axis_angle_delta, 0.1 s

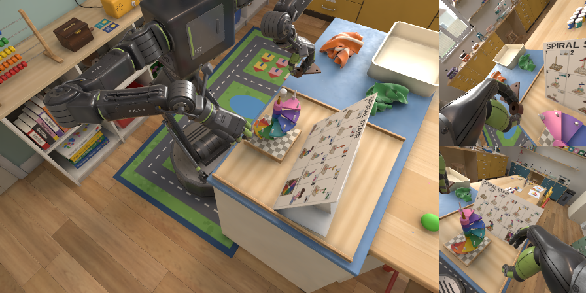R 436 -189 1050, -13 29 -95, 91 41 0, 46, tips 15 16 125, 24 78 126, 6 77 125, -10 41 66, -21 39 60. L 412 125 1066, 0 1 -100, -24 -97 -1, 23, tips 15 -27 124, 24 -64 125, 7 -65 125, -10 -43 56, -22 -42 51. Base. Camera 786 -518 1713, -43 33 -84, 67 74 -6

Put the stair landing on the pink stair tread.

right position: 0.2 -2.7 0.0; rotation: 0.05 -0.01 1.00 14.5; gripper: 4.6; thumb: 0.0 0.0 0.0; index: 0.0 0.0 0.0; middle: 0.0 0.0 0.0; ring: 0.0 0.0 0.0; little: 0.0 0.0 0.0
left position: 0.5 -5.2 0.1; rotation: 0.01 0.00 1.00 13.0; gripper: 0.8; thumb: 0.0 -1.2 -0.3; index: -0.1 0.4 -0.1; middle: -0.1 0.6 -0.2; ring: 0.0 0.0 0.0; little: 0.0 0.0 0.0
